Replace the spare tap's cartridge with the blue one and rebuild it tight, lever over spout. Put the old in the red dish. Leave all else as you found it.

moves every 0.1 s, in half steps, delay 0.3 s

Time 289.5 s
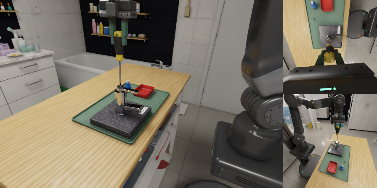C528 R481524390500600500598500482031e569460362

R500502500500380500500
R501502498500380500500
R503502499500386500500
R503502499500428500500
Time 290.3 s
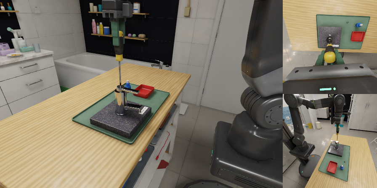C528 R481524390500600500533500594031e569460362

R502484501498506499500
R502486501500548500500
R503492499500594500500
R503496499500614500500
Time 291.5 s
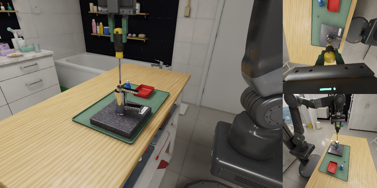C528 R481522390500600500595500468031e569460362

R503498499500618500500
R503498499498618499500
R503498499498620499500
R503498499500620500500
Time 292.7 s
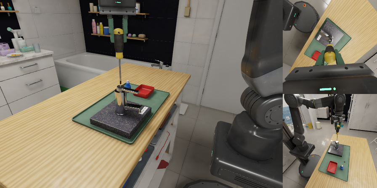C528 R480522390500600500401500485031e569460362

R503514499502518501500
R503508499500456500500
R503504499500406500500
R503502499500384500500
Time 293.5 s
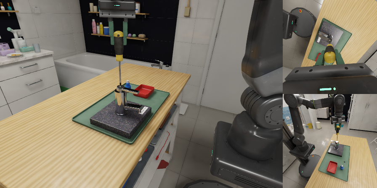C528 R481524390499600500404499471031e569460362

R503502502500378500500
R502502501501380498500
R503502499501380498500
R503502499500380500500
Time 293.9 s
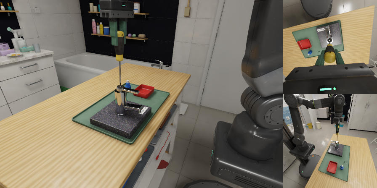C528 R481524390499600500453499412031e569460362

R504502500500378500500
R502502501500378500500
R502502501500380500500
R502502501500380500500
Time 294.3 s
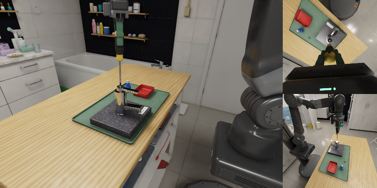C528 R481524390500600500538500407031e569460362

R502502501502380501500
R502502501502378501500
R502502501502378501500
R502502501500380500500
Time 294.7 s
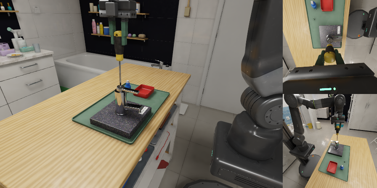C528 R481524390500600500598500482031e569460362

R502502501500380500500
R503502499500380500500
R503502499500388500500
R503502499500428500500
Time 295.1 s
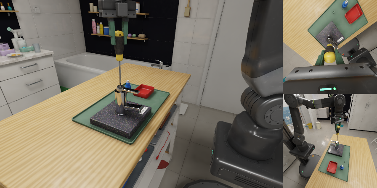C528 R481524390500600500583500556031e569460362

R503502499500472500500
hold
hold
R502492501
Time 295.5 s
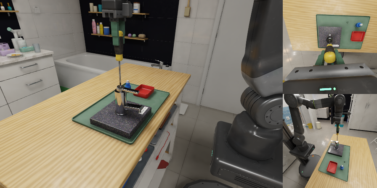C528 R481524390500600500532500595031e569460362

R502484501500506500500
R502484501500548500500
R503490499500594500500
R503496499500614500500
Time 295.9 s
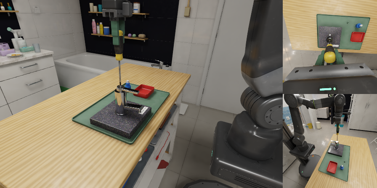C528 R481523390500600500533500595031e569460362

R503498499500618500500
R503498499500618500500
R503498499500618500500
R503498499500618500500
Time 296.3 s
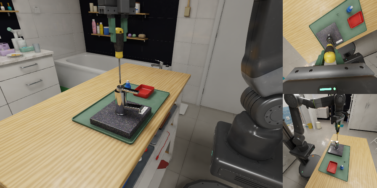C528 R481522390500600500585500553031e569460362

R503498499500620500500
R503498499500620500500
R503498499500618500500
R503498499500618500500
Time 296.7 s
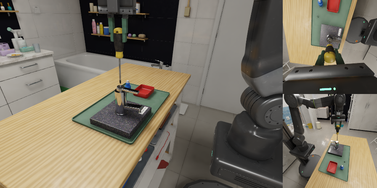C528 R481522390500600500595500468031e569460362

R503498499500618500500
R503498499500618500500
R501498498500620500500
R501498498499620502500
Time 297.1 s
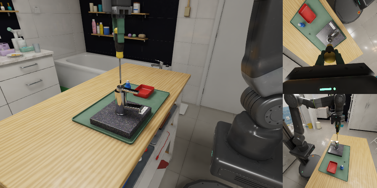C528 R481522390500600500524500403031e569460362

R503500499499618502500
R503498499500618500500
R502498501500618500500
R502498501500618500500
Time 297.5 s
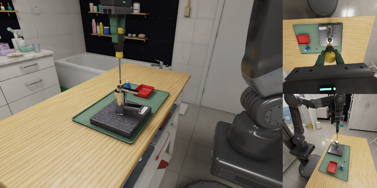C528 R480522390500600500449500414031e569460362

R503498499500620500500
R503500499500620500500
R503504499500610500500
R502510501499570502500
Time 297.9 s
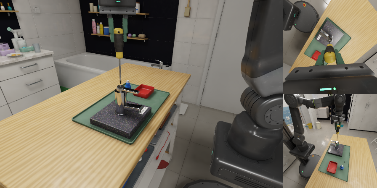C528 R480522390500600500400500496031e569460362

R502514501499518502500
R503510499500454500500
R503502499500406500500
R503502499500386500500
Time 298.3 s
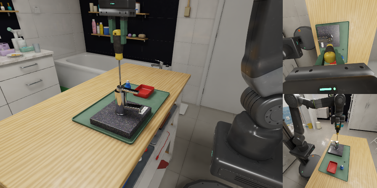C528 R480524390500600500411500546031e569460362

R503502499500380500500
R503502499500380500500
R503502499500380500500
R503502499500380500500
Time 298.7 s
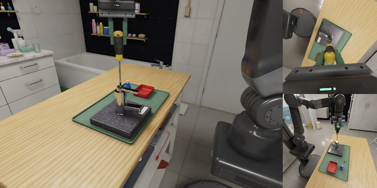C528 R480524390500600500402500481031e569460362

R503502499502382501500
R503502499502382501500
R502502501500380500500
R502502501500380500500
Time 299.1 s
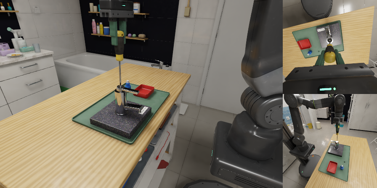C528 R481524390500600500453500412031e569460362

R502500501502380501500
R502500501502380501500
R502500501502380501500
R502500501502382501500
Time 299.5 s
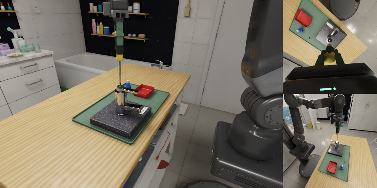C528 R481524390500600499538499408031e569460362

R502500501502382501500
R502500501502382501500
R502500501502382501500
R502500501502380501500
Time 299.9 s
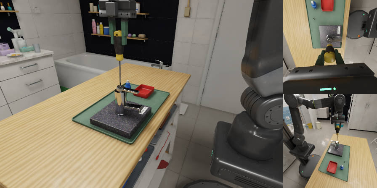C528 R481524390500600500596500472031e569460362

R502500501500380500500
R500500500500382500500
R500500500500390500500
R503500499502430501500
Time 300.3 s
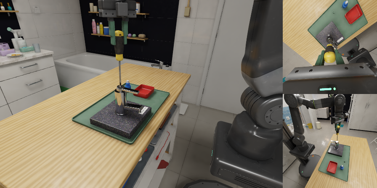C528 R481524390500600500575500566031e569460362

R503500499499474502500
hold
hold
R503492499
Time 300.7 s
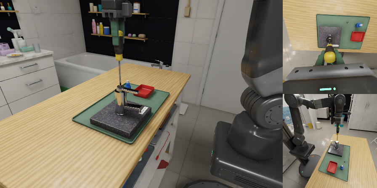C528 R481524390500600500531500595031e569460362

R503482499500508500500
R503482499500546500500
R503490499500588500500
R503496499500608500500
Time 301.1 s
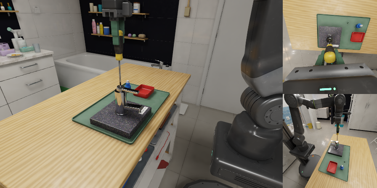C528 R481523390500600500532500595031e569460362

R503498499500610500500
R503498499500610500500
R503498499500610500500
R503498499500610500500
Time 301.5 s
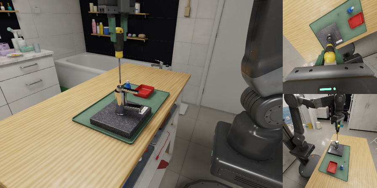C528 R481521390500600500582500557031e569460362

R503498499500610500500
R503498499500610500500
R503498499500612500500
R503498499500612500500
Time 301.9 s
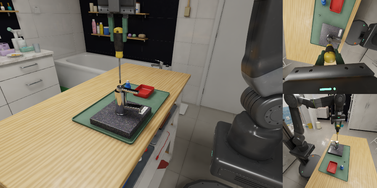C528 R481521390500600500598500478031e569460362

R503498499500610500500
R503498499500610500500
R501500498500610500500
R501502498498610499500
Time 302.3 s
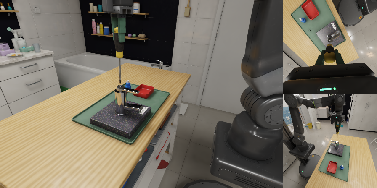C528 R481521390500600500549500413031e569460362

R503504499498604499500
R502508501500566500500
R502514501502516501500
R503510499500458500500
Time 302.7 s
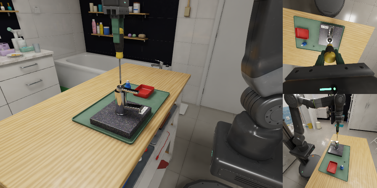C528 R481522390500600500462500408031e569460362

R504502500500412500500
R504500500500392500500
R504500500500390500500
R503500499500390500500
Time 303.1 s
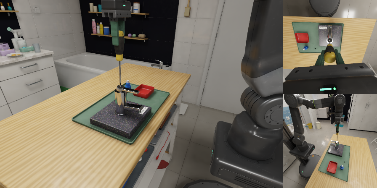C528 R480524390500600500474500404031e569460362

R502500501500390500500
R502500501500388500500
R502500501500388500500
R503502499502390501500
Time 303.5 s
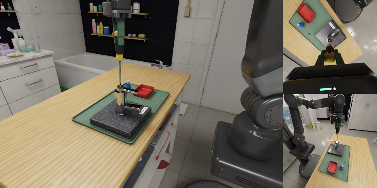C528 R481524390500600500553500415031e569460362

R503502499502390501500
R502502501500390500500
R502502501500390500500
R500502500500388500500
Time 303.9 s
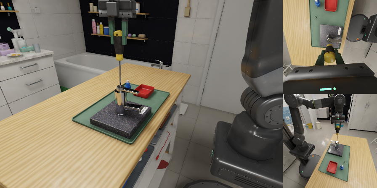C528 R481524390500600500598500482031e569460362

R500502500502388501500
R500502500499390502500
R502502501499398502500
R503502499499434502500
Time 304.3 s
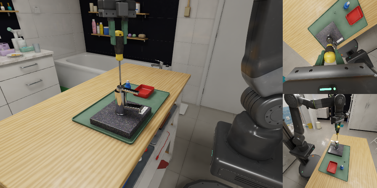C528 R481524390501600500573499568031e568460362

hold
hold
hold
R502484501500502500508
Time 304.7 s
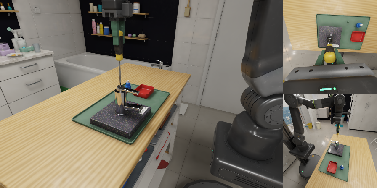C528 R481524390500600500532500595031e569460362

R507468504500508500500
R526470519502532504500
R547484537505560508500
R570498558508586510500
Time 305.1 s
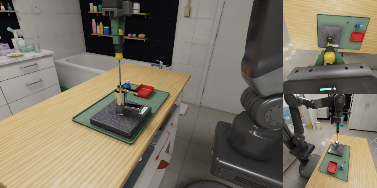C528 R481521390500600500533500594031e569460362

R583514574510604511508
R585538580517602511500
R580562579521592508500
R569582574525576506500
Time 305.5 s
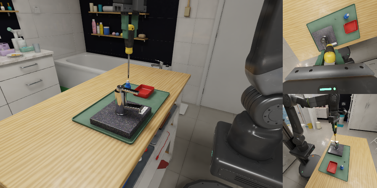C528 R492520400496600505574500567032e578457362

R562594570527564503500
R557598567526558500500
R558600565525556497500
R558598565525554494500
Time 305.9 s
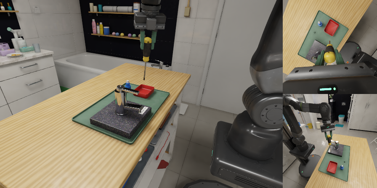C528 R510537418499597525600500503032e588455362

R553596558523550493500
R534590529515538495500
R510582495501522498500
R485580457480508509500
